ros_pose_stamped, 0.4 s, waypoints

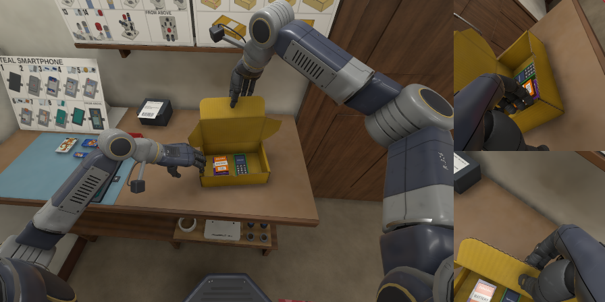R 585 -18 247, -27 23 -94, 96 8 -26, 0, tips 15 39 123, 19 51 125, 5 51 124, -13 50 122, -28 52 110. L 445 121 80, 18 -9 -98, -23 96 -13, 60, tips 15 -9 124, 21 -84 125, 4 -85 125, -12 -85 122, -27 -87 110. Base. Head 0 50. Camera 107 0 586, 64 0 -76, 0 -100 0
right_pose: {position: {x: 0.5849, y: -0.0184, z: 0.2472}, orientation: {x: -0.680, y: -0.712, z: 0.011, w: 0.177}}
right_gripper: {position: 0.0000}
right_thumb: {thumb_x: 0.0152, thumb_y: 0.0390, thumb_z: 0.1232}
right_index: {index_x: 0.0190, index_y: 0.0514, index_z: 0.1245}
right_middle: {middle_x: 0.0048, middle_y: 0.0509, middle_z: 0.1244}
right_ring: {ring_x: -0.0132, ring_y: 0.0502, ring_z: 0.1221}
right_little: {little_x: -0.0282, little_y: 0.0520, little_z: 0.1098}
left_pose: {position: {x: 0.4448, y: 0.1207, z: 0.0797}, orientation: {x: -0.121, y: 0.987, z: -0.055, w: 0.086}}
left_gripper: {position: 0.0602}
left_thumb: {thumb_x: 0.0152, thumb_y: -0.0093, thumb_z: 0.1244}
left_index: {index_x: 0.0214, index_y: -0.0840, index_z: 0.1253}
left_middle: {middle_x: 0.0039, middle_y: -0.0850, middle_z: 0.1252}
left_ring: {ring_x: -0.0124, ring_y: -0.0849, ring_z: 0.1217}
left_little: {little_x: -0.0274, little_y: -0.0870, little_z: 0.1095}
base: {forward: 0.0000, left: 0.0000, turn_left: 0.000}
head: {pan: -0.001, tilt: 0.871}

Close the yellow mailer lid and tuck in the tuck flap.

right_pose: {position: {x: 0.5821, y: -0.0194, z: 0.2508}, orientation: {x: -0.679, y: -0.724, z: -0.077, w: 0.093}}
right_thumb: {thumb_x: 0.0192, thumb_y: 0.0695, thumb_z: 0.1075}
right_index: {index_x: 0.0197, index_y: 0.0349, index_z: 0.1170}
right_middle: {middle_x: 0.0048, middle_y: 0.0425, middle_z: 0.1204}
right_ring: {ring_x: -0.0112, ring_y: 0.0434, ring_z: 0.1191}
right_little: {little_x: -0.0269, little_y: 0.0493, little_z: 0.1087}
left_pose: {position: {x: 0.4445, y: 0.1247, z: 0.0639}, orientation: {x: -0.121, y: 0.990, z: -0.029, w: 0.073}}
left_gripper: {position: 0.0585}
left_thumb: {thumb_x: 0.0153, thumb_y: -0.0097, thumb_z: 0.1244}
left_index: {index_x: 0.0218, index_y: -0.0849, index_z: 0.1253}
left_middle: {middle_x: 0.0049, middle_y: -0.0800, middle_z: 0.1281}
left_ring: {ring_x: -0.0123, ring_y: -0.0851, ring_z: 0.1217}
left_little: {little_x: -0.0274, little_y: -0.0869, little_z: 0.1095}
